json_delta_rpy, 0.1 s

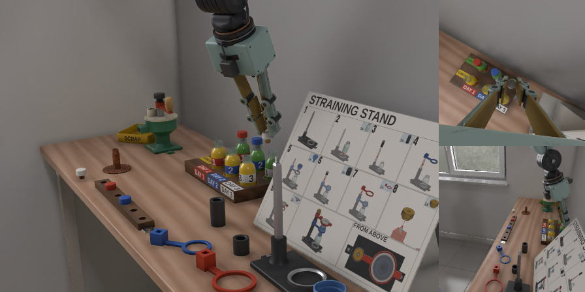R 960 383 163, 37 15 -91, 38 -92 0, 25. Base. Camera 230 -920 554, 40 87 -28, 90 -43 -5

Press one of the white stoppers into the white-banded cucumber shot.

{"arm": {"position": {"x": 1.4, "y": -0.2, "z": -0.4}, "grip": 0.00}}
